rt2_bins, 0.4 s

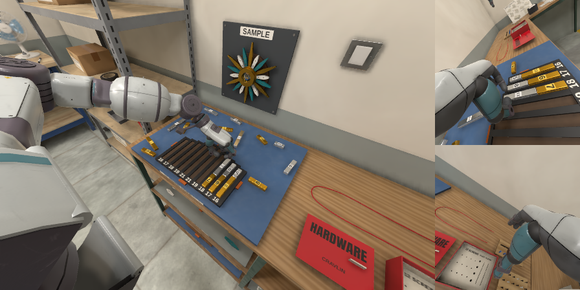R 556 -414 320, 0 0 -100, 100 0 0, 119, tips 21 -14 152, 30 130 154, 6 130 155. L 559 339 73, 4 -14 -99, -31 94 -15, 8, tips 24 -38 133, 26 -79 136, 9 -55 90. Base. Head 39 44. Camera 166 51 620, 56 45 -70, 63 -78 0

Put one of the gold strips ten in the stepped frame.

0 128 128 128 128 128 128 0 128 128 128 128 128 128 128 128 128 158 149 129 129 128 188 238 128 128 128 128 128 128 128 129 129 128 128 128 128 128
